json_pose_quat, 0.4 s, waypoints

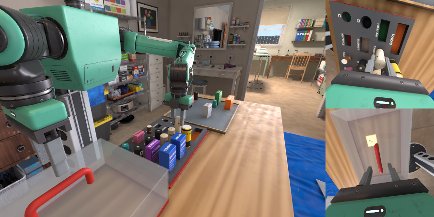R 364 -461 409, 0 1 -100, -97 25 0, 46. L 500 -20 291, 1 -1 -100, 97 -26 1, 29. Camera 627 -613 608, -29 88 -39, 95 31 -1
{"right": {"position": [0.364, -0.461, 0.409], "rotation": [0.003, -0.613, 0.790, 0.001], "gripper": 0.046}, "left": {"position": [0.500, -0.020, 0.291], "rotation": [0.004, 0.793, 0.609, 0.001], "gripper": 0.029}}

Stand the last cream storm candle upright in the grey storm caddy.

{"left": {"position": [0.501, -0.020, 0.281], "gripper": 0.026}}
